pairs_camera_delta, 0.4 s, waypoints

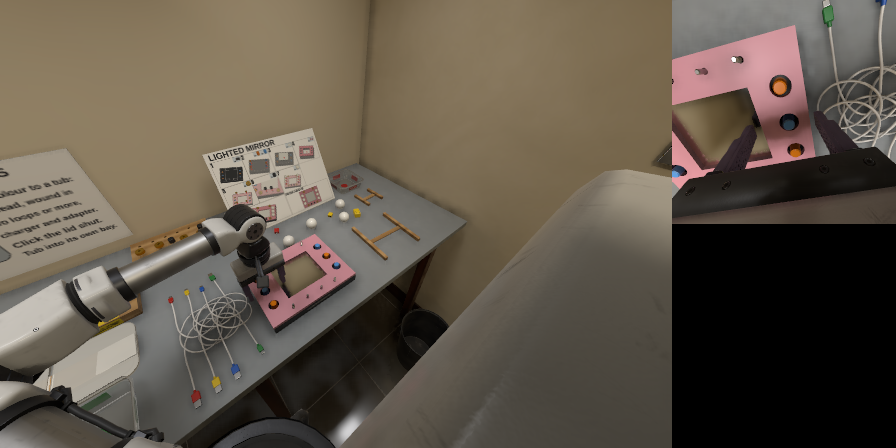R -185 167 613, 0 75 66, -79 41 -47, 81. Base. Head -38 40. Camera 574, 0 -76 -65

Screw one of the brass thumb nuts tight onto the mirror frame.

position x=+0 y=-20 z=-17 rotation rx=-0.5 ry=+0.1 rz=+0.0 | base forward=+0 left=+0 turn_left=+0.0
